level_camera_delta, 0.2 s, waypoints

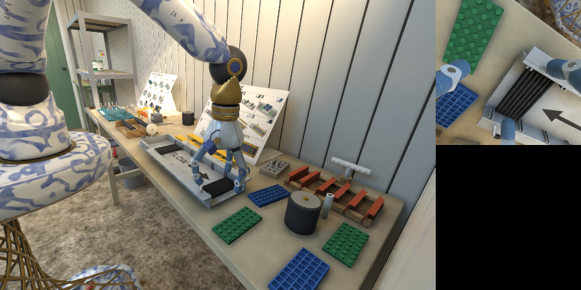R 20 255 416, 0 100 0, -66 0 75, 89, tips 0 -52 147, 45 26 147, -46 26 147. Base. Camera 348, 2 38 93, 100 -4 0

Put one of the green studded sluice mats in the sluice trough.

R525528463499500499501t500500500i500501500m500500500
